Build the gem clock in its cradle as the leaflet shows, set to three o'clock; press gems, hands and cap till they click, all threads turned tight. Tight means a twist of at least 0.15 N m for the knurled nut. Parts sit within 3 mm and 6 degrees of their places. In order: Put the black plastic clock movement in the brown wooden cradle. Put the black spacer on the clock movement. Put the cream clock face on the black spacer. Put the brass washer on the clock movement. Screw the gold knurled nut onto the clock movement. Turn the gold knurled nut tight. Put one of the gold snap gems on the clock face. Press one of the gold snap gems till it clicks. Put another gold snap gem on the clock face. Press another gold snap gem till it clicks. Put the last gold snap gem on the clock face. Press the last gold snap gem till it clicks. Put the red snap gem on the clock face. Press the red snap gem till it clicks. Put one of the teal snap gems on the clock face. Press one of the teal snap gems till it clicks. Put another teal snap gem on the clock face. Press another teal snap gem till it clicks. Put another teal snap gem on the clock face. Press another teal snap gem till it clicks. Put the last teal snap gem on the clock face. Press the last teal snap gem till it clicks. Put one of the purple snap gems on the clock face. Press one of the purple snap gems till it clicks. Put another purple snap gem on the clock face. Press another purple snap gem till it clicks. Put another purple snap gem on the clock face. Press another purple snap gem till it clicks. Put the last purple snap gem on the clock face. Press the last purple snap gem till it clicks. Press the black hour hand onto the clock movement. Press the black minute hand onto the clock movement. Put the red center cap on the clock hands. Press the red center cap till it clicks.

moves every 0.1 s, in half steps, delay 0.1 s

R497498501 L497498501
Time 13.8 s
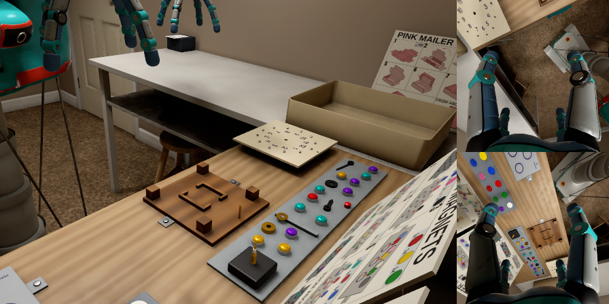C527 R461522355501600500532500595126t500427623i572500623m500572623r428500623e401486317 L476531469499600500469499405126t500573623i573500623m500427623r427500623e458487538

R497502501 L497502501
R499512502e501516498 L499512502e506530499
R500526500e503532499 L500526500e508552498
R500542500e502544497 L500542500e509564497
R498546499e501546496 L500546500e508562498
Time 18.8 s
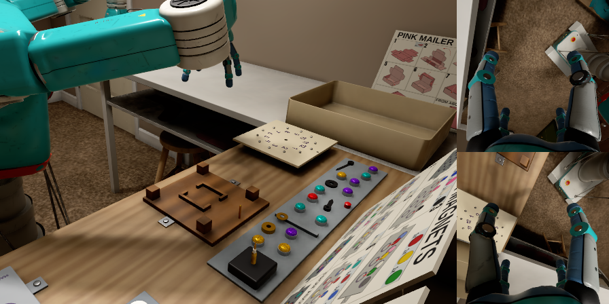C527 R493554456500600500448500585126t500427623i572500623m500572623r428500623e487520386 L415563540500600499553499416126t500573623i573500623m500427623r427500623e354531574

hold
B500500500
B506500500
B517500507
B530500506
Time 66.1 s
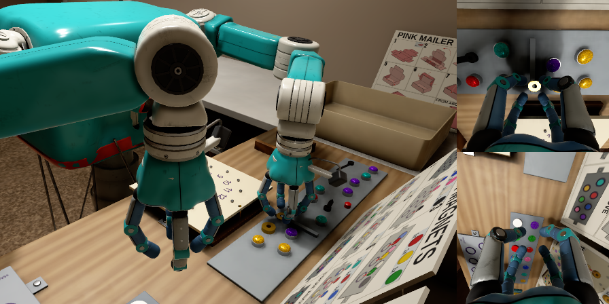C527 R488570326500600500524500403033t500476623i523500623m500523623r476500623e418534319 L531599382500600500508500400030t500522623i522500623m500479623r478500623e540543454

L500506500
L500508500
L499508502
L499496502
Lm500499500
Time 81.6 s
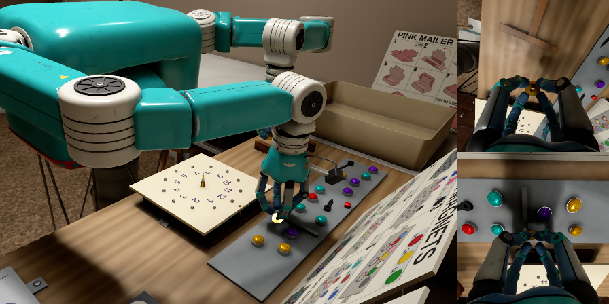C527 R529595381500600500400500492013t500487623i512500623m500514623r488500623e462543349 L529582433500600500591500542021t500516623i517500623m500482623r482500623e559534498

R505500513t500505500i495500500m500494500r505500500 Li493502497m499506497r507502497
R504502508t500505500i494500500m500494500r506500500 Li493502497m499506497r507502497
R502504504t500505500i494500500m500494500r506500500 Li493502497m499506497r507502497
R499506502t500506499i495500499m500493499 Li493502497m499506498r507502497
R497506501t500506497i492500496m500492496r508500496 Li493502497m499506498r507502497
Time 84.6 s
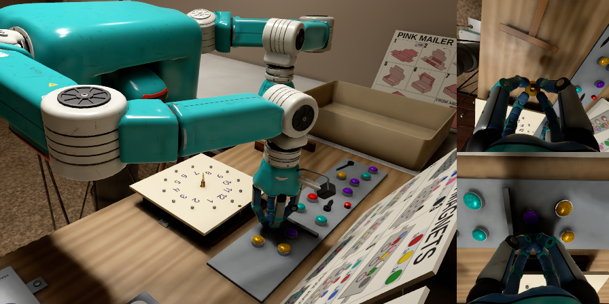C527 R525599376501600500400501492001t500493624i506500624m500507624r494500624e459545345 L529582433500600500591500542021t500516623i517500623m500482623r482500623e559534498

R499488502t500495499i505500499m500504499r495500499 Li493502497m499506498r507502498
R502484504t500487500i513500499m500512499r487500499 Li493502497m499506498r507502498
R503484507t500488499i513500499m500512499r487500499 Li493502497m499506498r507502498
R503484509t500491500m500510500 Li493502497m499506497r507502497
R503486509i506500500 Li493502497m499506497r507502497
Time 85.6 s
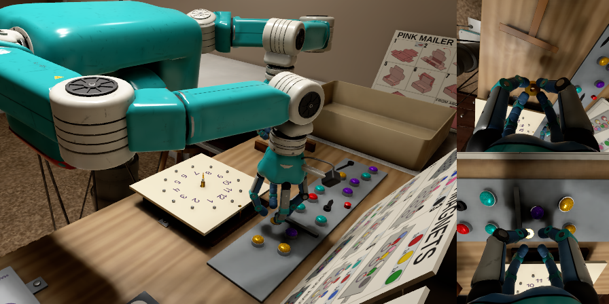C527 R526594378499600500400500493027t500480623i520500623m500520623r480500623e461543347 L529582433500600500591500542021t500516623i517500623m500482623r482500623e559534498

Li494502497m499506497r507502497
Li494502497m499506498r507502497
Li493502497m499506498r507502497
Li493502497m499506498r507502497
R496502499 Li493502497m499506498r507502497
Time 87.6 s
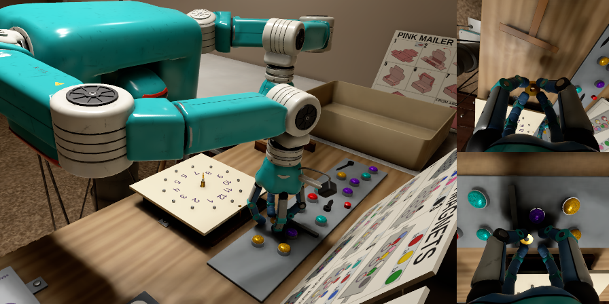C527 R526599378500600500400500493027t500480623i520500623m500520623r480500623e460545347 L529582433500600500591500542021t500517623i517500623m500482623r483500623e559534498

Rt500500501i499500500m500498500r501500500 Li493502497m499506498r507502497
R497498501t500509500i491500500m500490500r509500500 Li493502497m499506498r507502497
R497502501t500502499i497500499m500496499r503500499 Li493502497m499506497r507502497
Rt500505498i495500498m500494498r505500498 Li493502497m499506497r507502497
Rt500504498i495500498m500495498r505500498 Li493502497m499506497r507502497
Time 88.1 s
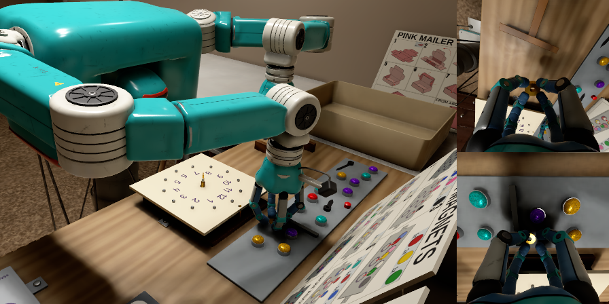C527 R526599378500600500400500493017t500484623i516500623m500515623r484500623e460545347 L529582433500600500591500542021t500517623i517500623m500482623r483500623e559534498

Li493502497m499506498r507502497
Li493502497m499506498r507502497
Li493502497m499506498r507502497
Li493502497m499506498r507502497
Li493502497m499506498r507502497
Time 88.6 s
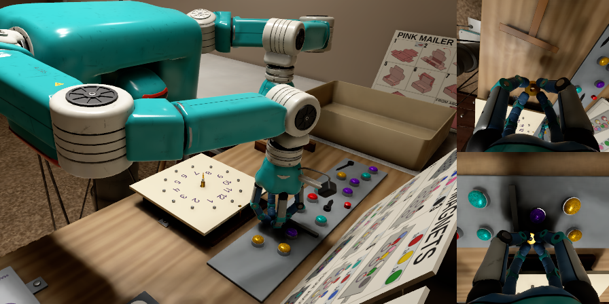C527 R526599378500600500400500493011t500486622i511500621m500510621r486500622e460545347 L529582433500600500591500542021t500517623i517500623m500482623r483500623e559534498

Li493502497m499506498r507502497
Li493502497m499506497r507502497
Li493502497m499506497r507502497
Li493502497m499506497r507502497
Li493502497m499506498r507502497
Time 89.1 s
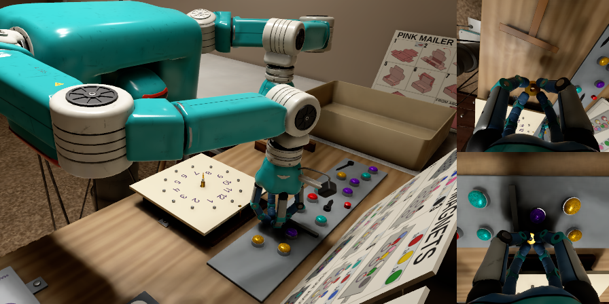C527 R526599378500600500400500493011t500486622i511500621m500510621r486500622e460545347 L529582433500600500591500542021t500517623i517500623m500482623r483500623e559534498

Li493502497m499506498r507502497
Li493502497m499505498r507502497
Li493502497m499506498r507502497
R495502497 Li493502497m499506498r507502497
R492500494 Li493502497m499506498r507502497
R490500490 Li493502497m499506497r507502497
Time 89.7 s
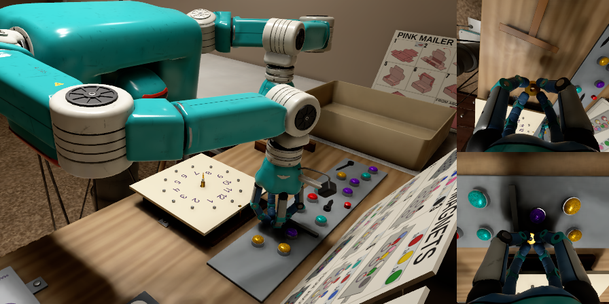C527 R526599378500600500400500493011t500486622i511500621m500510621r486500622e460545347 L529582433500600500591500542021t500516623i517500623m500482623r483500623e559534498

R489500488 Li493502497m499506497r507502497
R491500492 Li493502497m499506497r507502497
Li493502497m499506498r507502497
Li493502497m499505498r507502497
Li493502497m499505498r507502497
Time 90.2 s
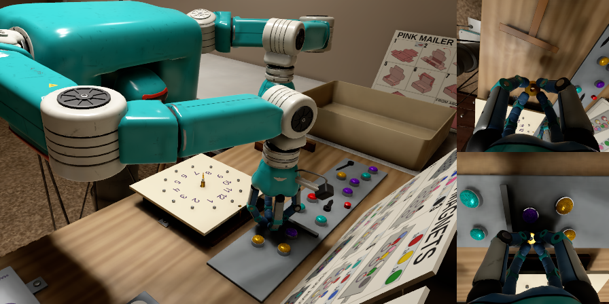C527 R524599377500600500400500493011t500486622i511500621m500510621r486500622e459545345 L529582433500600500591500542021t500517623i517500623m500482623r483500623e559534498

Li493502497m499506498r507502497
R498498499t500501499i502500500m500502500r502500499 Li493502497m499506498r507502497
R498496499t500497500i506500501m500507501r497500500 Li493502497m499506498r507502497
R498494499t500493501i510500502m500511502r493500501 Li493502497m499506498r507502497
R499494502t500492501i510500502m500510502r492500501 Li493502497m499506498r507502497
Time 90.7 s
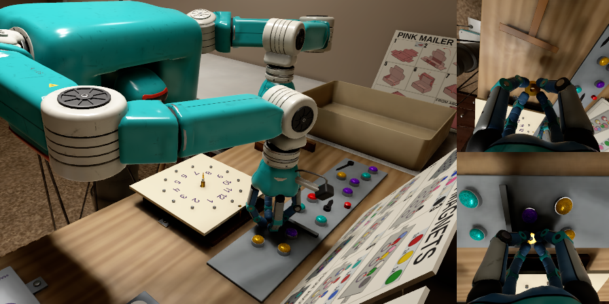C527 R524599376500600500400500493015t500485622i514500621m500513622r485500622e459545345 L529582433500600500591500542021t500517623i517500623m500482623r483500623e559534498

R502496504 Li493502497m499506497r507502497
Li493502497m499506497r507502497
R502498504i501500500 Li493502497m499506497r507502497
R502498504 Li493502497m499506498r507502497
R502496504 Li493502497m499505498r507502497
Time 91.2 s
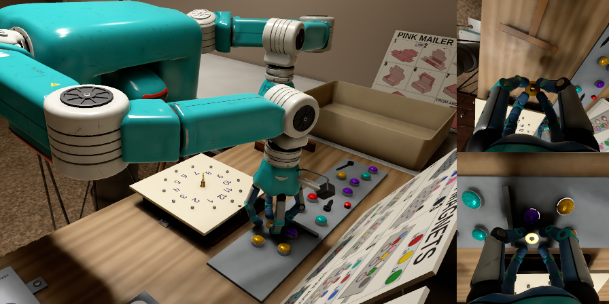C527 R525599377499600500400499493031t500478623i522500623m500522623r478500623e459545346 L529582433500600500591500542021t500517623i517500623m500482623r483500623e559534498

Li493502497m499505498r507502497
Li493502497m499506498r507502497
Li493502497m499506498r507502497
Rt500501500i499500500m500498500r502500500 Li493502497m499506498r507502497
R497500501t500510500i490500500m500489500r510500500 Li493502497m499506498r507502497
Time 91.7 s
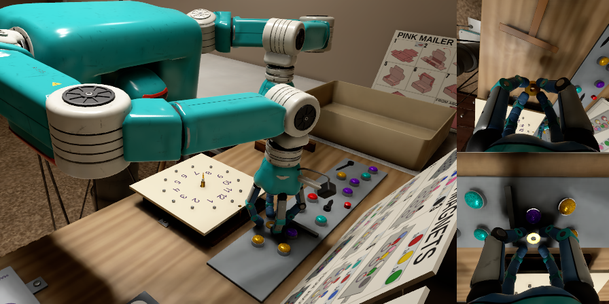C527 R525599377500600500400500493030t500478623i522500623m500522623r478500623e460545346 L529582433500600500591500542021t500517623i517500623m500482623r483500623e559534498

R497504501t500512500i488500500m500488500r512500500 Li493502497m499506498r507502497
R500504500t500508500i493500500m500495499r507500499 Li493502497m499506497r507502497
R502506501t500503498i494500497m500490496r507500497 Li493502497m499506497r507502497
Rt500503498i494500497m500489496r507500497 Li493502497m499506497r507502497
Li493502497m499506498r507502497
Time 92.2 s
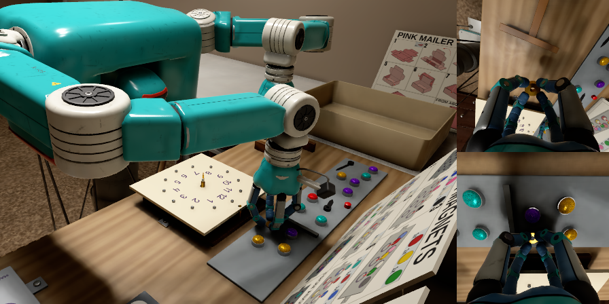C527 R525599377499600500400499493014t500488622i513500623m500515623r488500622e460545346 L529582433500600500591500542021t500517623i517500623m500482623r483500623e559534498

Li493502497m499505498r507502497
R500504500 Li493502497m499505498r507502497
Li493502497m499506498r507502497
Li493502497m499506498r507502497
Li493502497m499506498r507502497
Li493502497m499506498r507502497
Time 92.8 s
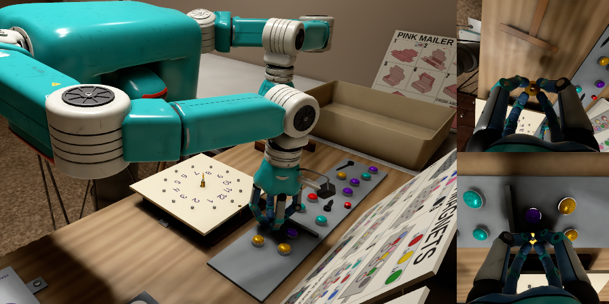C527 R525599377499600500400499493009t500488622i513500623m500511623r488500623e460545346 L529582433500600500591500542021t500516623i517500623m500482623r483500623e559534498

Li493502497m499506497r507502497
Li493502497m499506497r507502497
Li493502497m499506497r507502497
Li493502497m499506498r507502497
Li493502497m499505498r507502497
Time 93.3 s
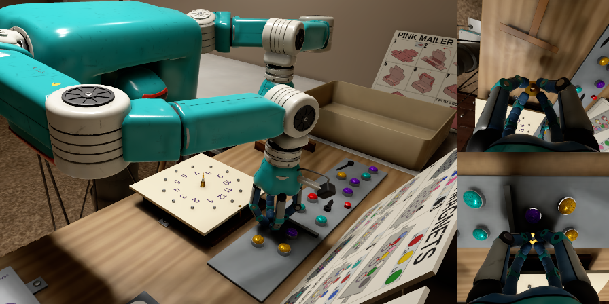C527 R525599377499600500400500493009t500488622i513500623m500511623r488500623e460545346 L529582433500600500591500542021t500517623i517500623m500482623r483500623e559534498

R500498500 Li493502497m499505498r507502497
R500490500 Li493502497m499506498r507502497
R496474502 Li493502497m499506498r507502497
R487458508 Li493502497m499506498r507502497
R471448517498498499500 Li493502497m499506498r507502497
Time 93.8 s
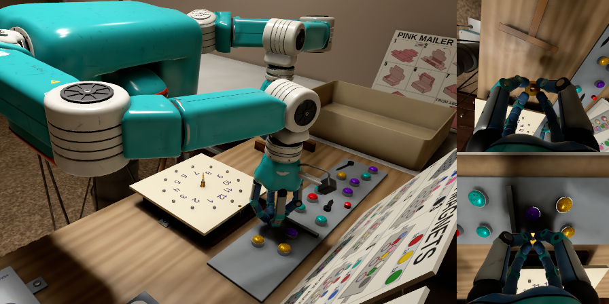C527 R525596377500600500400500493009t500488622i513500623m500511623r488500623e460544346 L529582433500600500591500542021t500517623i517500623m500482623r483500623e559534498

R454442524 Li493502497m499506498r507502497
R438448533500498500500 Li493502497m499506498r507502497
R427456539502496501500 Li493502497m499506497r507502497
R422464543 Li493502497m499506497r507502497
R418470545500496500500 Li493502497m499506497r507502497
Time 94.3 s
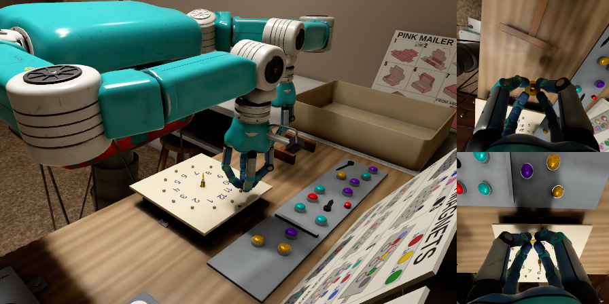C527 R510583386500600500400500491009t500488622i513500623m500511623r488500623e455538340 L529582433500600500591500542021t500517623i517500623m500482623r483500623e559534498

R424480543 Li493502497m499506498r507502497
R436492536500498500500 Li493502497m499506498r507502497
R454502524 Li493502497m499506498r507502497
R474508513502498501500 Li493502497m499506498r507502497
R488506506 Li493502497m499506498r507502497
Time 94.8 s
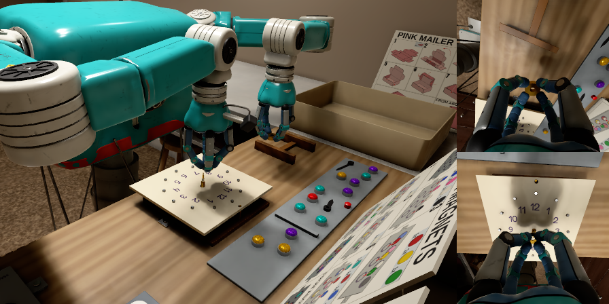C527 R493581395501600499401501489009t500488622i513500623m500511623r488500623e451536337 L529582433500600500591500542021t500517623i517500623m500482623r483500623e559534498

Li493502497m499506498r507502497
R499498502 Li493502497m499506497r507502497
Li493502497m499506497r507502497
Li493502497m499506497r507502497
Li493502497m499506498r507502497
